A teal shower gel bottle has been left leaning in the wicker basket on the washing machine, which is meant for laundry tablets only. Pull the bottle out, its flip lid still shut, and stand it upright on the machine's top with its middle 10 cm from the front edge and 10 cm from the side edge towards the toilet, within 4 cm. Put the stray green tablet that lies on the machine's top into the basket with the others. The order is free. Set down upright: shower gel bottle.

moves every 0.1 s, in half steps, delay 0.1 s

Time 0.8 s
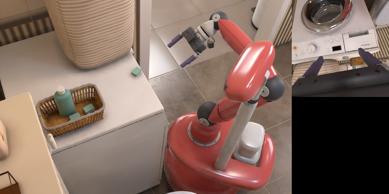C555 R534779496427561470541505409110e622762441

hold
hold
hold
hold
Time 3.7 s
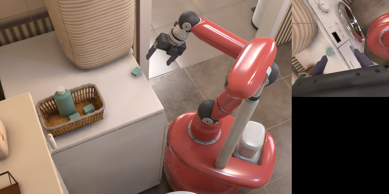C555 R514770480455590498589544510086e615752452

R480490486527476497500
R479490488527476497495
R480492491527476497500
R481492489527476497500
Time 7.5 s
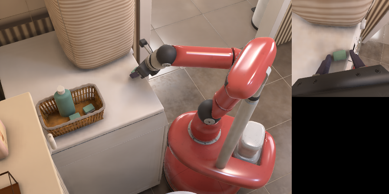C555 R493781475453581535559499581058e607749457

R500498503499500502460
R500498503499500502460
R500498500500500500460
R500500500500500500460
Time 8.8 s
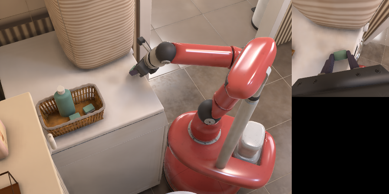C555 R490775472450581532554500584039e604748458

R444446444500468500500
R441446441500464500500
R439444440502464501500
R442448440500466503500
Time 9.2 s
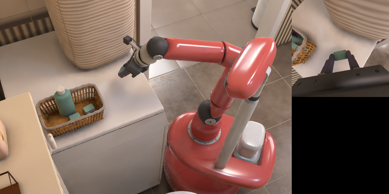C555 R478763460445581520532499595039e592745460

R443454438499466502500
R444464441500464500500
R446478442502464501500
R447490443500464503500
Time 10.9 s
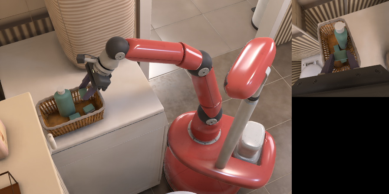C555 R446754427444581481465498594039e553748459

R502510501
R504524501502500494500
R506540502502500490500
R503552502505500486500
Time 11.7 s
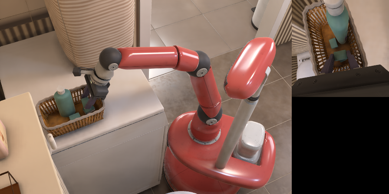C555 R447770427456588485465498594039e552748459

R503516502
R502508501
hold
hold
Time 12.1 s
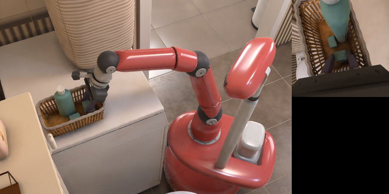C555 R447774427459590485465499594039e551749459

hold
hold
hold
R504496501
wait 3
R503498500500500500511
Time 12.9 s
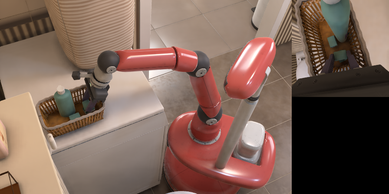C555 R447773427459590485465499594039e551749459

hold
hold
hold
R502492501
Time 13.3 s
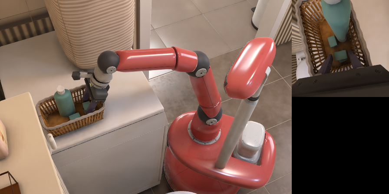C555 R447773426459590485465499594050e551749459

R502482501499500504500
R500466503498500510500
R498444503494500515500
R489426502492498521505
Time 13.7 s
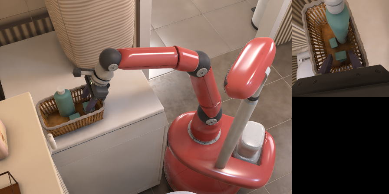C555 R447768427454587484465499594050e552748459

R476416503489496526500
R468418504488496528521
R462430505486496527500
R468448504488496524500
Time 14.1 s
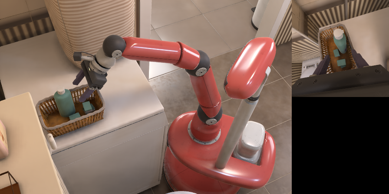C555 R441751427439576476463499593072e551748460

R477464505491496516500
R490478503496498509500
R496492502
hold
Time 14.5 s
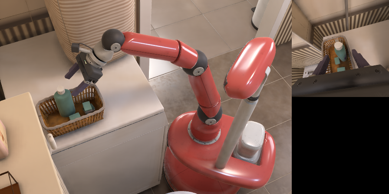C555 R436745428433568471461500592072e549749461

hold
hold
R500502500
R493510495
R484520491
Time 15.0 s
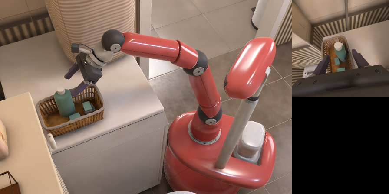C555 R435745428432568471461500592072e549749461

R477530491
R472536488
R470536486500498500486
R475530487
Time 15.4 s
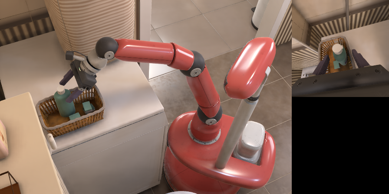C555 R430752425433568471461500592072e547750460

R481524492
R489514495
R494506498
hold
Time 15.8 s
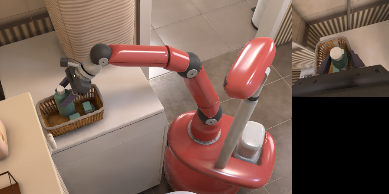C555 R425757423433568471460500592058e543751460

hold
R502498501499500502460
R502498501499500502460
R503496502500500500460
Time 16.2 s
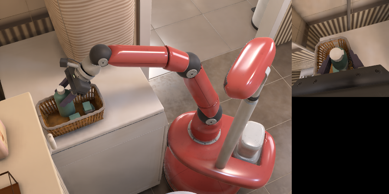C555 R425758423432568471460500592047e543751460

R503498502500500500460
hold
hold
R503490502
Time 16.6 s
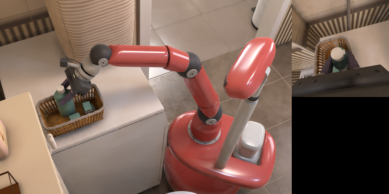C555 R425758423432568471460500592040e543751460

R505482503
R509468504
R517456507
R528442512
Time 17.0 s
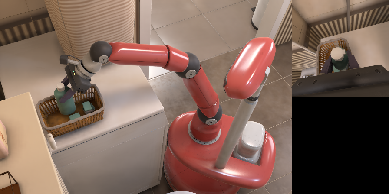C555 R426753424433568470460500592040e542752460

R538434519
R547434523
R553440525
R565448526
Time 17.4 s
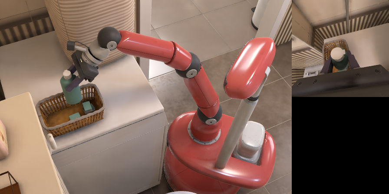C555 R434740427433568470460500592040e543751460

R575456529
R586464531
R589476531
R588492528
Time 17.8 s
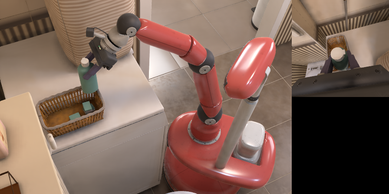C555 R451732433432567470460500592040e556747462

R582510526
R575530521
R569546520
R568556518
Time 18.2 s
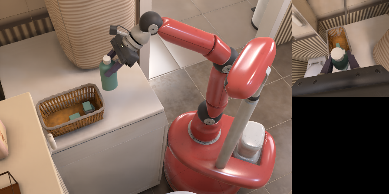C555 R468736438432567470460500592040e578744461

R568558518501498498500
R560552515
R551546514
R536532511
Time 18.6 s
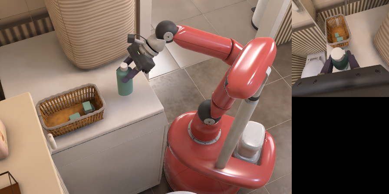C555 R481748441433567470459500591040e598746458

R523518506
R509508504
hold
hold
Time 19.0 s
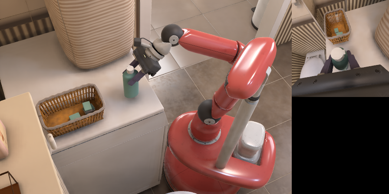C555 R485752442433568470459500591040e604748458

hold
hold
hold
R500498503
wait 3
R500502503
R500506503
R502512501
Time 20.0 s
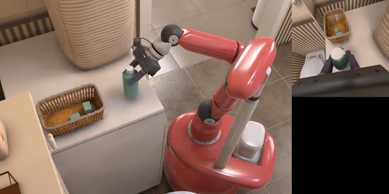C555 R485753442433568470459500591040e604748458

R502516501
R502518501
R500518503
R500514503
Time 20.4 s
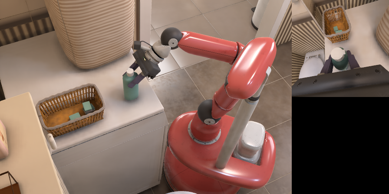C555 R485757442433568470459500591040e606748458

R500508503
R502502501
hold
hold
hold
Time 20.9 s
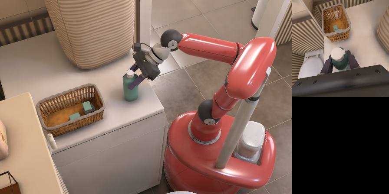C555 R485759442433568470459500591040e606748458

R500500503500500500524
hold
hold
hold
R503496502
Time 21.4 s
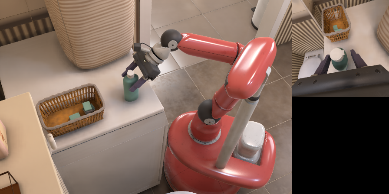C555 R485759442433568470459500591064e606748458

R507492505
R516482509499500502504
R524472512
R535464517500500500504
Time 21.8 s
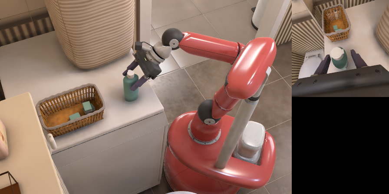C555 R487757443433568470459500591068e608749458

R541458522
R550456526
R558458529
R558460529500500500504
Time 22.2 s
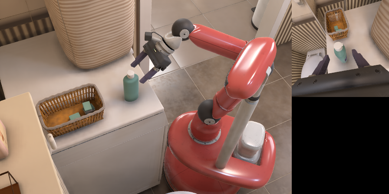C555 R496748447433568470459500591072e612750458

R554464528
R543474523
R528484515
R516492509
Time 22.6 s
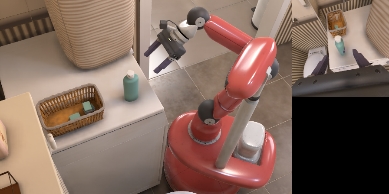C555 R508741452432567470459500591076e617752458

hold
hold
hold
hold
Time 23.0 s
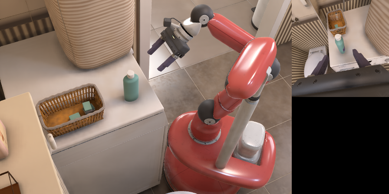C555 R510740453433568470459500591076e618753458

hold
R498500503
hold
R498500503
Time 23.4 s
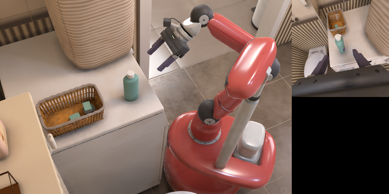C555 R510740453433568470459500591076e617753458

hold
hold
hold
hold
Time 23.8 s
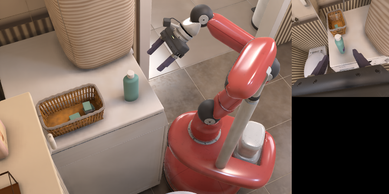C555 R510740453433568470459500591076e617753458

done
